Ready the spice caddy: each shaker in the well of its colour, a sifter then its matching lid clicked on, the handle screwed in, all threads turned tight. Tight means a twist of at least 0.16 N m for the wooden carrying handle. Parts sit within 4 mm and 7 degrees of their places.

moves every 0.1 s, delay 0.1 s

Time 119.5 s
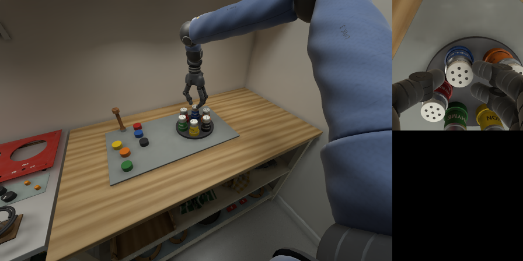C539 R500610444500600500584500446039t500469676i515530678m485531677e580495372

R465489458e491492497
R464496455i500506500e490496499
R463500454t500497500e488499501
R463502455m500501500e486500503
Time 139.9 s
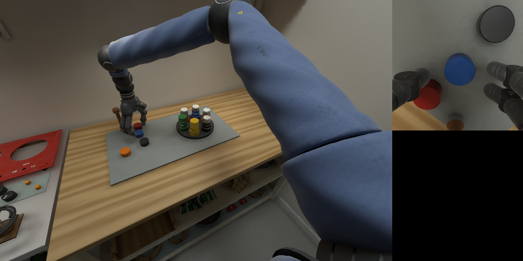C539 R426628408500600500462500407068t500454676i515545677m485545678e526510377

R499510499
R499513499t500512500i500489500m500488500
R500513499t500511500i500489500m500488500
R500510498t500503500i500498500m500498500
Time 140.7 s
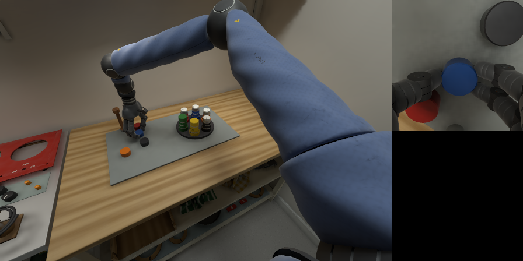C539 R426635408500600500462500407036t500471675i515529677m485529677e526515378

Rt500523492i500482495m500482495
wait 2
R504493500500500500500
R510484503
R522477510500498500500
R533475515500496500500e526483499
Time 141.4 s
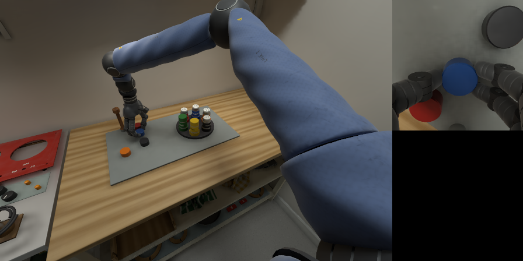C539 R429632409500600500463500407035t500471675i515529677m485529677e531511378

R540475519500495500500
R543475520500496500500
R543476521500496500500
R543476521500495499500e531486497
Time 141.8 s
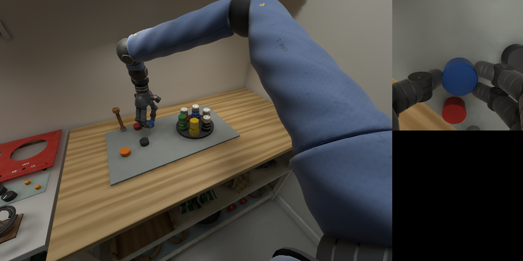C539 R446622418499600500468500405035t500471675i515529677m485529677e546504378

R544476521500495499500e529484495
R544476520500496499500
R544477520500496499500
R545480521500495499500
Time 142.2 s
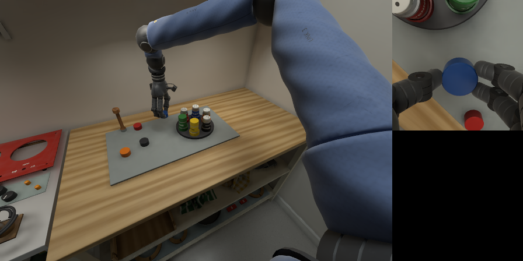C539 R464612427499600500475500403035t500471675i515529677m485529677e560497375

R546484522500495500500e527492495
R547489522500496500500
R547492522500496499500
R546496521500496499500
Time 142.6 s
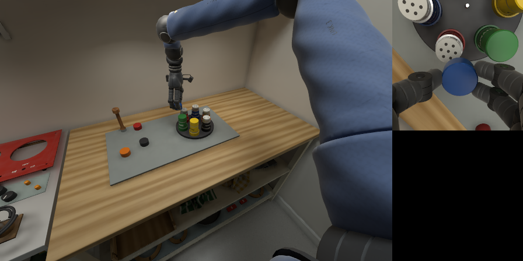C539 R483607437499600500481500402035t500471675i515529677m485529677e572494373

R541500519500496499500
R534502516501496500500e515503500
R523505511
R513506505
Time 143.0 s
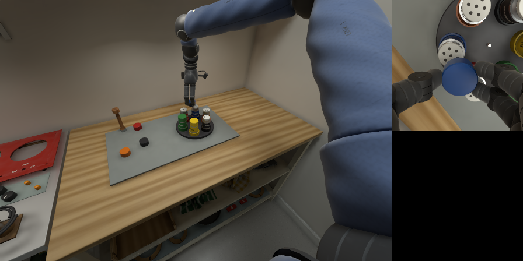C539 R500608445499600500487500401035t500471675i515529677m485529677e580495372

R506505501500500499500
hold
hold
hold
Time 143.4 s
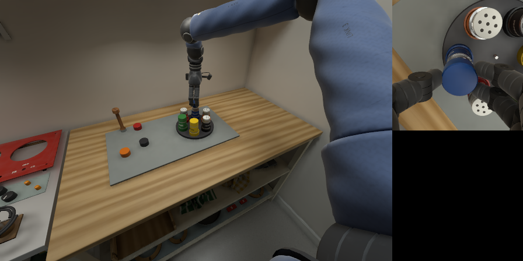C539 R502610446500600500488500401035t500471675i515529677m485529677e580496372

hold
hold
R499498498
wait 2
R500498499
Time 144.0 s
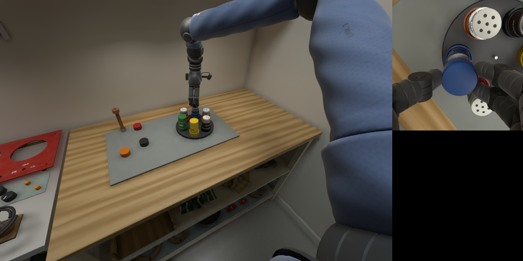C539 R502610446500600500487500401035t500471675i515529677m485529677e580496372

hold
hold
R499500498
R499502498
R499505498
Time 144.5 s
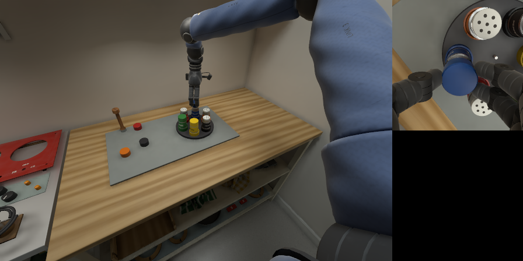C539 R502610446500600500487500401035t500471675i515529677m485529677e581496373

R499506499
R500509499
R500511499
R500512498
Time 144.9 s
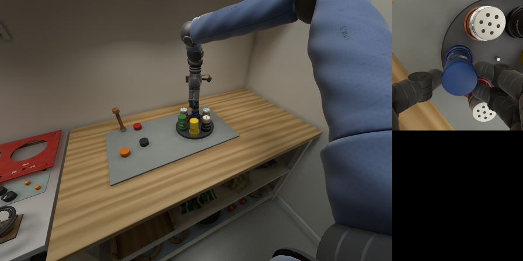C539 R502614446500600500487500401035t500471675i515529677m485529677e581499374

R499509498
R499507498
R499509498
hold
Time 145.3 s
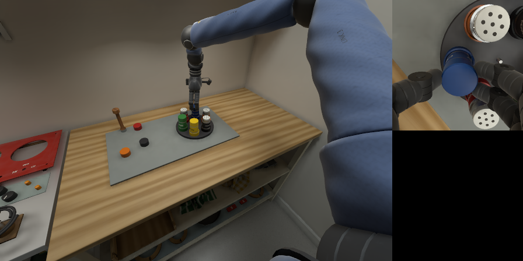C539 R502617446500600500487500401035t500471675i515529677m485529677e581500375

hold
R500503499
R500500499
R499499498
hold
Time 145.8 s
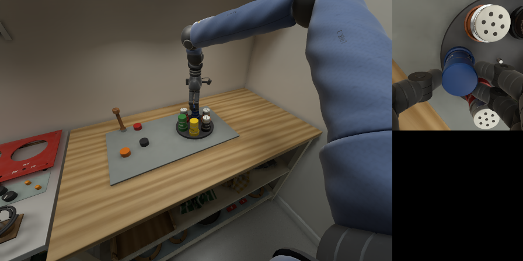C539 R502616446500600500487500401035t500471675i515529677m485529677e581500375

hold
Rt500518494i500486496m500486496
R499498499t500506498i500495499m500495499
R499497499t500499500i500501500m500501500
R499495498t500498500i500502500m500502500
R499486498t500497500i500503500m500503500
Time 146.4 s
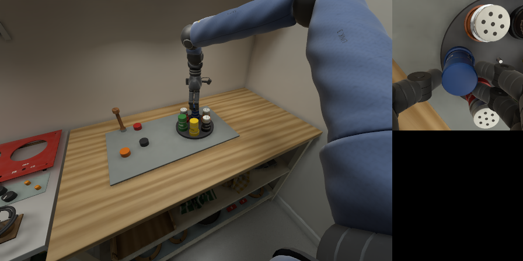C539 R502616446500600500487500401039t500469676i515530677m485530678e581500374

R495478497t500496500i500504500m500504500e494490496
R480476494t500487500i500512500m500512500e483489498
R463483489500499500500t500487501i500513501m500513501e471494502
R452495487t500489501e464501506
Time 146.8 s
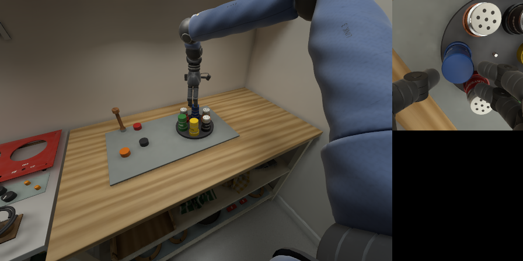C539 R494608444500600500488500401059t500458676i515540678m485540678e575495373

R448505486500498500500m500505500
R447509485500498500500
R447509485500498500500
R447509485
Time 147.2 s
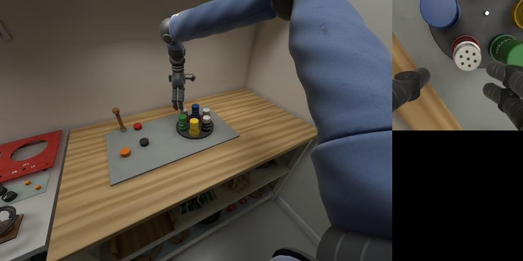C539 R476611439500600500490500400069t500454677i515545678m485545678e560497375

R447510484500498500500e457511504
R447509485e456511502
R447509485501498501500e456511501
R446510485
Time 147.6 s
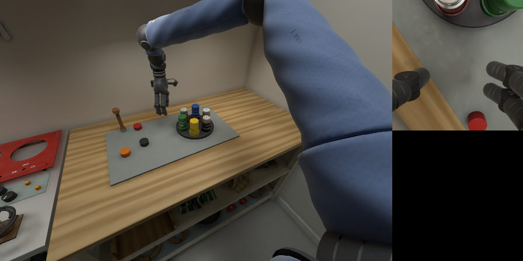C539 R454615433500600500492500400069t500453677i515545678m485545678e542501376

R447509485501498501500
R447509485
R449511486500499500500
R456513488500499500500
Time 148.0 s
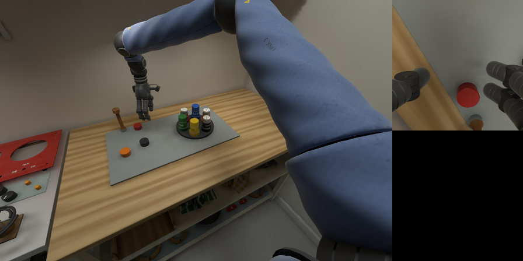C539 R432619427500600500494500400069t500453677i515545678m485545678e523506374

R465517489
R479517493501499501500e479513498
R490515496e488511500
R497508498e496509502
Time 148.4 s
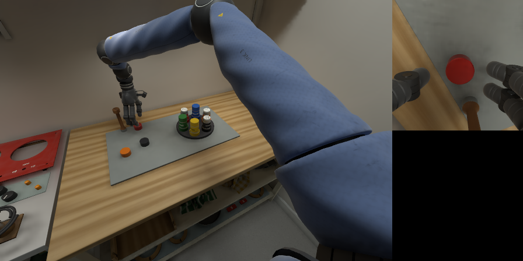C539 R420627424500600500496500400069t500453677i515545678m485545678e514511373

hold
hold
hold
R500504498t500504500i500496500m500496500
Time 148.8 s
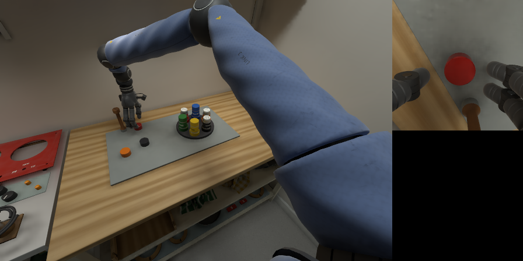C539 R419628424500600500496500400069t500453677i515545678m485545678e514512373

R500510499t500512500i500488500m500488500
R500514499t500512500i500488500
R499514499t500512500i500488500m500488500
R499511498t500511500i500488500m500488500
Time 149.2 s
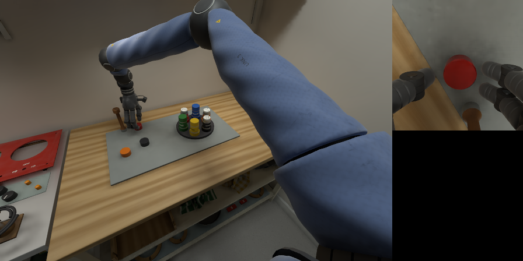C539 R419634424500600500496500400046t500465677i515534678m485534678e514515374

R500506498t500506498i500495499m500496499
Rt500501500i500499500m500499500
R500500499t500510497i500493498m500494498
Rt500520494i500485496m500486496
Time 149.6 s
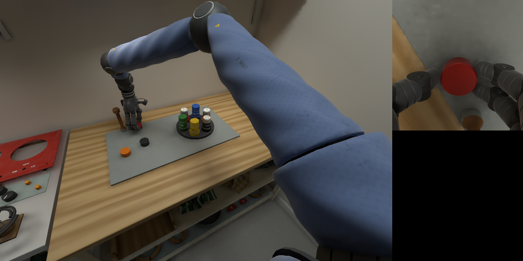C539 R419635424500600500496500400037t500470676i515530678m485530678e514516375

Rt500526490i500479493m500480494
hold
hold
R504492499500499500500t500524491
R510485500500497500500
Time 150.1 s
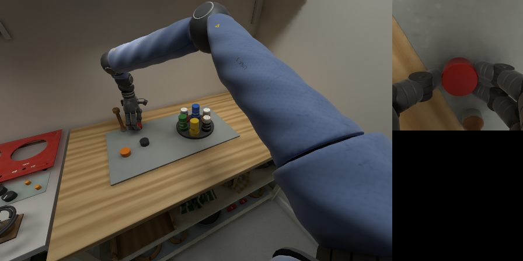C539 R420635424500600500497500400035t500471676i515529678m485529677e515515375

R520479503500492500500
R530479504500486500500
R537479506500483500500
R539481506500482500500e527479499
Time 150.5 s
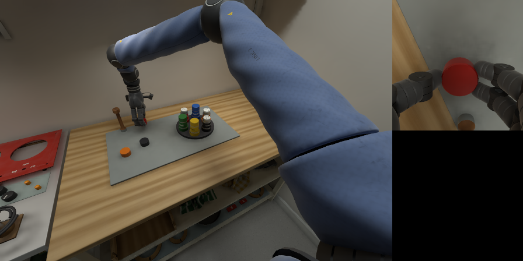C539 R431627426499600500514500401035t500471676i515529678m485529677e525507375

R538481506500482499500
R538482506500482499500
R539481507500482500500
R540481507500481500500e534493502
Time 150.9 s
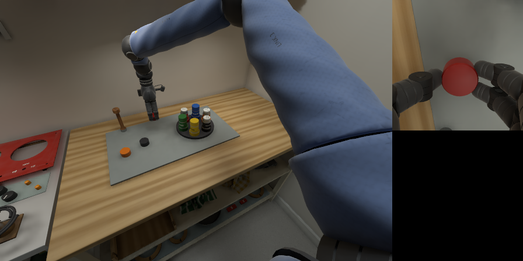C539 R450619430500600501542501409035t500471676i515529678m485529677e538498374

R540481506499481500500e533495502
R539482506499482499500e529493499
R539481507500482499500e531495499
R539481506500482499500e532497499
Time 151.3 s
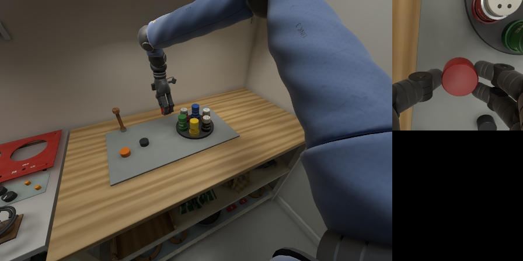C539 R464612433500600500562500422035t500471676i515529678m485529677e553494374

R540481506500482500500e530492496
R538483506500482500500
R534490505500484499500
R528496504500487499500e519503500
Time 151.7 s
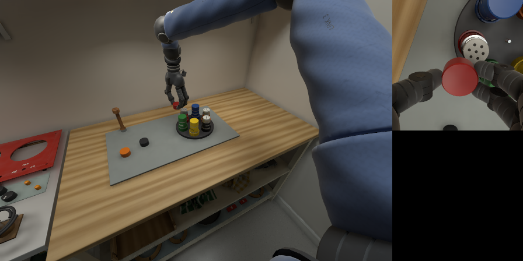C539 R480606436499600500580501440035t500471676i515529678m485529677e565489371

R518505502500492499500e514512505
R509509501500496500500e509516508
R502507500e502512506
hold
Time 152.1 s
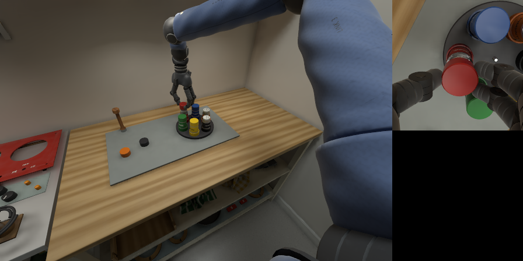C539 R485609437500600500585500447035t500471676i515529678m485529677e571493372

R499498498500500499500
hold
hold
R500502498
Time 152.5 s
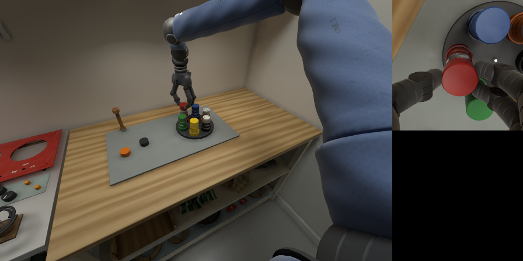C539 R485609437500600500585500447035t500471676i515529678m485529677e570493373

R500504498
R500506498
R500507498
R499510498
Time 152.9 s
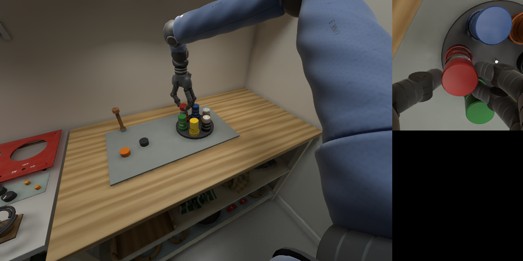C539 R485612436500600500585500447035t500471676i515529678m485529677e570495373

R499511498
R499511499
R500509499
R500507499
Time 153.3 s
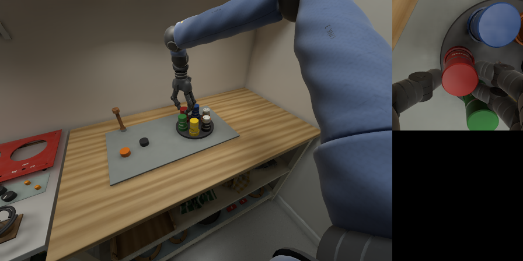C539 R485616437500600500585500447035t500471676i515529678m485529677e570497375

R500508498
R500508498
R500507498
R500503498
R500500498
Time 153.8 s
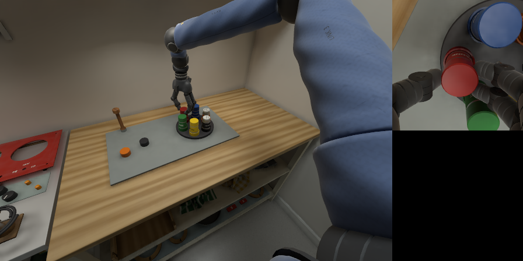C539 R485617437500600500585500447035t500471676i515529677m485529677e570498375

R500499498
hold
hold
Rt500513496i500490498m500490498
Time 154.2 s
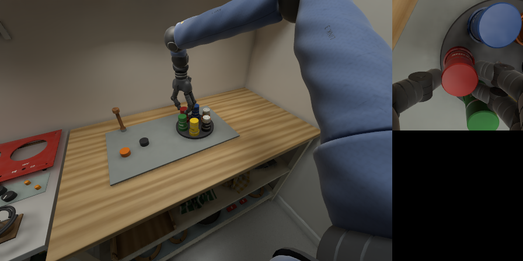C539 R485616437500600500585500447035t500471676i515529677m485529677e570497375

R500498498t500501500i500499500m500499500
R499497499t500498500i500501500m500501500
R499495499t500498500i500503500m500503500
R499488498t500497500i500504500m500504500
R497479496t500492500i500508500m500508500
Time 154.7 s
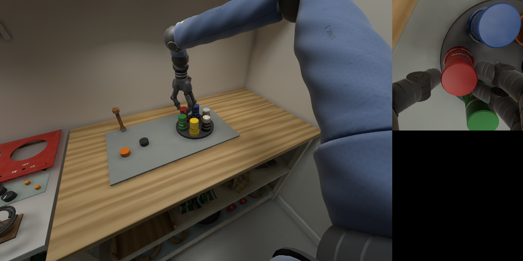C539 R485615436500600500585500447041t500468676i515532678m485531678e571496374

R488474488t500485500i500513500m500514500
R477475478
R467484470t500492500m500508500e484491497
R463496466e480497500
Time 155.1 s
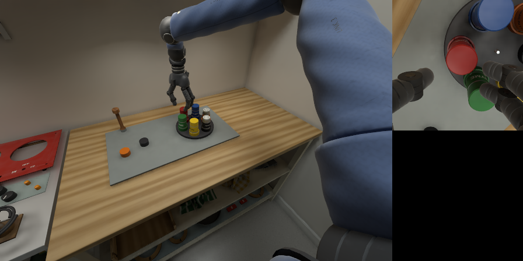C539 R479606431500600500585500447066t500454676i515543678m485544678e567491372

R461506464e479503503
R462511465i500501500e478507505
R462513466e478509505
R462515464e476511505
